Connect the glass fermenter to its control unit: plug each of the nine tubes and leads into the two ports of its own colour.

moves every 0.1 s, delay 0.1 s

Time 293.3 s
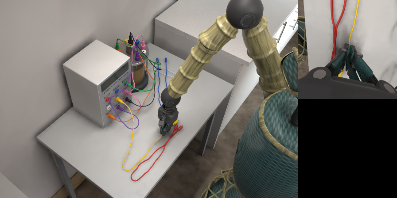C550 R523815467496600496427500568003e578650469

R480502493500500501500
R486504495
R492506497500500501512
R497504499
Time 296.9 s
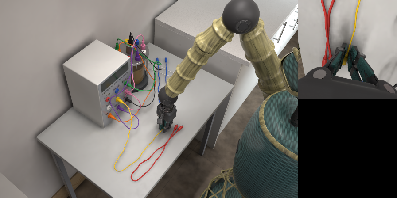C550 R524818473500600501427500569013e575651466

hold
hold
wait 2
R500488500
R500474501
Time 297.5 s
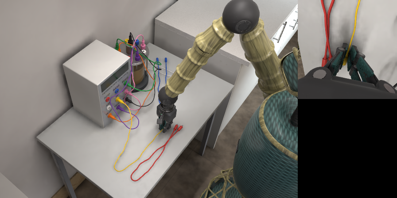C550 R524817473501600501427500569012e575651466

R499459506497499500500
R497449514493497501500e543477539
R496445524490496501500e547479560
R496444530488496501500e547485568
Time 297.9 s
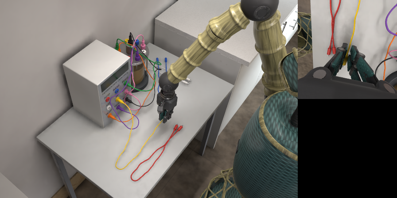C550 R523798478499600494425503566012e589643473

R495444532487496500500e546492568
R494446533487496501500e543498564
R491448537487497502500e539504562
R488451540487499503500
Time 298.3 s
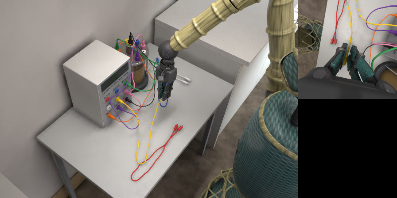C550 R521774492498597475421514560012e610639501

R485456544487501505500
R483458546487502507500
R482460548487503508500
R481461548486503508500e522524552
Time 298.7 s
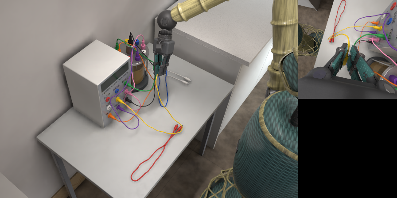C550 R515755511489590457421519558012e624644525

R480462548486504510500e521527552
R479464550486505512500e520529549
R478467551486507515500e521533550
R476472551486509518500e523539551
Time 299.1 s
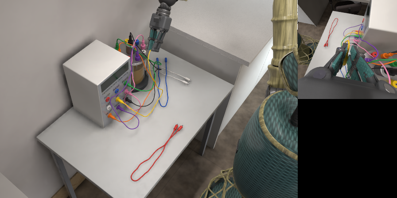C550 R507739532473576441421518559012e634654546

R474476552485511521500e523545552
R473479551485511522500
R471487547485512524500e516553549
R468496541485514526500e513559547
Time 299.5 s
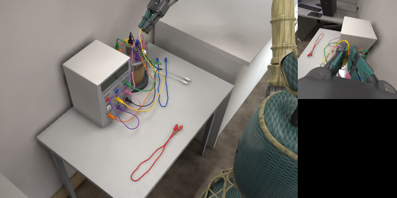C550 R496728554444549433426508567012e642673567

R468509534485514525500e508567547
R469521527486513522500e500569542
R472531519488512518500e495562533
R478537511491509513500e491553524
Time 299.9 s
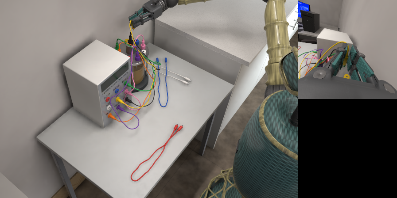C550 R482734567422513439438500579012e644698586

R486534505495506508500e492540517
R494526501e495523509
R499516499499501501500e498511504
R500508498
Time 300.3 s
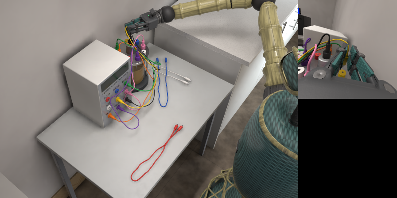C550 R477747570417500444444499583012e641715594

R499504498
R499502499
hold
hold
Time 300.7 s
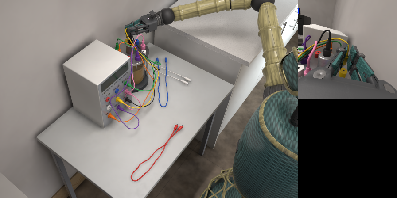C550 R477748570417500444444499583012e641717594

hold
hold
hold
R500499498
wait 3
R500500500
R499500501501500500500
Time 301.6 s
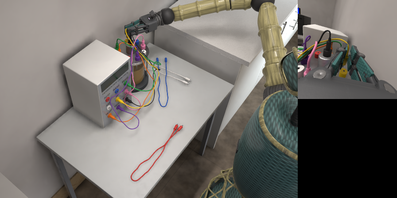C550 R477748569417500444444499583012e641717594

R499501502
R499501503
R499502502
R499504501
